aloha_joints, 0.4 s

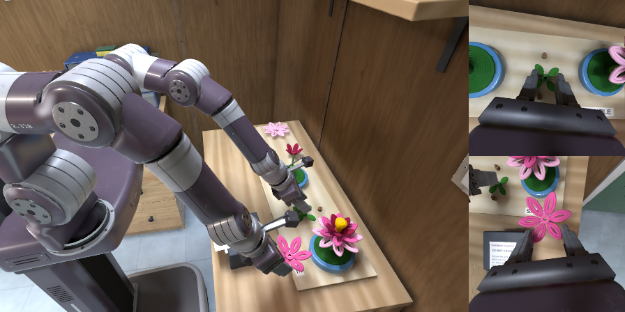R joints 19 -6 83 77 84 15 68, 450 -265 131, 47 10 -87, 21 -98 0, 57. L joints -31 59 27 58 107 -14 91, 602 -80 67, 56 -7 -83, -14 -99 -1, 36. Torso joints 788. Base. Camera 314 -562 699, 13 76 -63, 98 -21 -5
[-0.544, 1.029, 0.470, 1.007, 1.875, -0.241, 1.588, 0.38, 0.334, -0.112, 1.446, 1.336, 1.469, 0.255, 1.192, 0.61, 0.788, 0.000, 0.000, 0.000]

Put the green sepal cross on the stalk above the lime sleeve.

[-0.527, 1.112, 0.426, 0.972, 1.874, -0.208, 1.541, 0.38, 0.334, -0.111, 1.445, 1.336, 1.468, 0.255, 1.193, 0.54, 0.788, 0.000, 0.000, 0.000]
